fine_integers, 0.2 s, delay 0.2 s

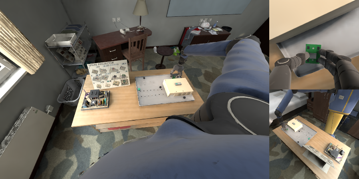R 654 -864 827, 0 0 -100, 72 69 0, 28, tips 0 -27 177, 15 24 178, -15 24 178. Base. Head -26 53. Camera 122 -43 1652, 54 -26 -80, -43 -90 0
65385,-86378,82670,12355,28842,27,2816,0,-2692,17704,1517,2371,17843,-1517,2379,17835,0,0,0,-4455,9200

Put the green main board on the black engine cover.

65444,-86392,85174,12352,28824,82,1320,0,-992,17104,1517,1071,17443,-1517,1179,17435,5,-3,-2,-4453,9200
